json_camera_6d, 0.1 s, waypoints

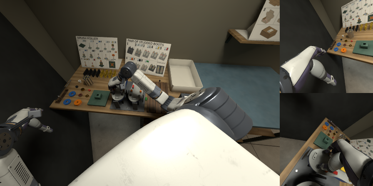R -163 -10 658, 0 58 82, -99 -9 7, 26, tips 15 17 125, 15 74 125, 7 44 74, -10 41 66, -22 39 60. L -437 126 425, -5 41 91, 69 67 -27, 96, tips 15 12 123, 21 -106 124, 4 -106 125, -13 -107 122, -28 -104 102. Base. Head -40 54. Camera 672, 0 -59 -81
{"right": {"position": [-0.163, -0.010, 0.658], "rotation": [-0.118, 0.812, -0.572, -0.993, -0.094, 0.072], "gripper": 0.026, "thumb": [0.015, 0.017, 0.125], "index": [0.015, 0.074, 0.125], "middle": [0.007, 0.044, 0.074], "ring": [-0.010, 0.041, 0.066], "little": [-0.022, 0.039, 0.060]}, "left": {"position": [-0.437, 0.126, 0.425], "rotation": [0.723, -0.616, 0.311, 0.689, 0.674, -0.267], "gripper": 0.096, "thumb": [0.015, 0.012, 0.123], "index": [0.021, -0.106, 0.124], "middle": [0.004, -0.106, 0.125], "ring": [-0.013, -0.107, 0.122], "little": [-0.028, -0.104, 0.102]}, "base": [0.000, 0.000, 0.000], "head": [-0.689, 0.948]}

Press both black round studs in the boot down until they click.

{"right": {"position": [-0.161, 0.002, 0.677], "rotation": [-0.118, 0.803, -0.584, -0.992, -0.072, 0.101], "gripper": 0.026, "thumb": [0.015, 0.019, 0.124], "index": [0.015, 0.075, 0.126], "middle": [0.006, 0.044, 0.074], "ring": [-0.010, 0.041, 0.065], "little": [-0.021, 0.039, 0.060]}, "left": {"position": [-0.438, 0.123, 0.429], "rotation": [0.724, -0.614, 0.314, 0.689, 0.669, -0.280], "gripper": 0.096, "thumb": [0.015, 0.012, 0.123], "index": [0.021, -0.106, 0.124], "middle": [0.004, -0.106, 0.125], "ring": [-0.013, -0.107, 0.122], "little": [-0.028, -0.104, 0.102]}, "base": [0.000, 0.000, 0.000], "head": [-0.677, 0.948]}
